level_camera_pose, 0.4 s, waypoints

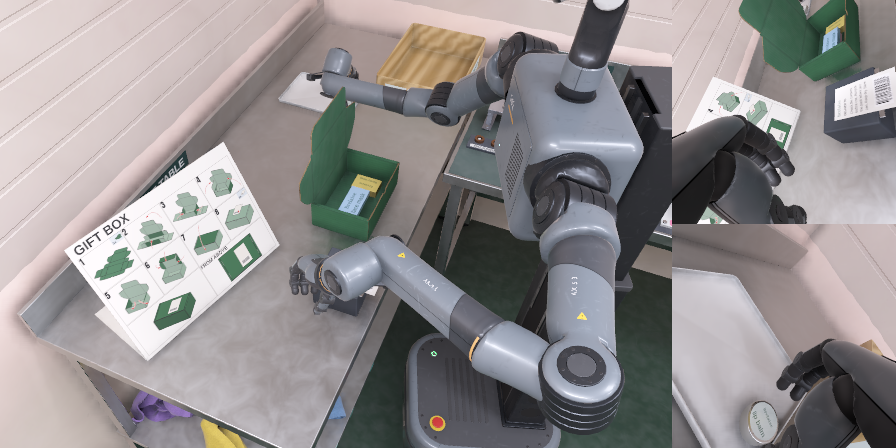R 29 1049 1512, 17 98 4, 8 -5 100, 57, tips 17 9 124, 27 84 125, 6 83 125, -16 84 121. L -43 888 620, -25 97 -9, 31 -1 -95, 31, tips 17 -23 124, 26 -70 125, 6 -70 124, -15 -70 121. Base. Camera 1099, 0 74 67, 100 0 0
R507762628517598504508495600057t500500500i500500500m500500500r500500500 L489722405475597491531499405031t500500500i500500500m500500500r500500500 B500500500

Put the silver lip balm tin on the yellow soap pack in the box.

R507770628517598504508495600056m500499500r500499500 L489722405475596491531499405031i500501500r500499500
